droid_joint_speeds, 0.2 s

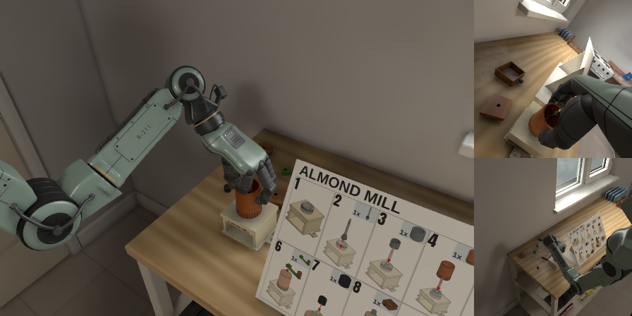R joints 16 21 94 -37 -103 65, 572 -267 138, -1 0 -100, -8 -100 0, 58, tips 21 17 149, 31 94 150, 8 94 150, -13 51 67. Torso joints 752. Camera 25 -589 727, 66 42 -62, 49 -87 -6

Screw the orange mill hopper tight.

[0.22, -0.37, 0.54, 0.61, 0.73, -1.45, 0.48, 0.000, 0.000, 0.000, 0.000, 0.000, 0.000, 0.000, 0.000, 0.000, 0.000, -0.003, 0.011, 0.000]
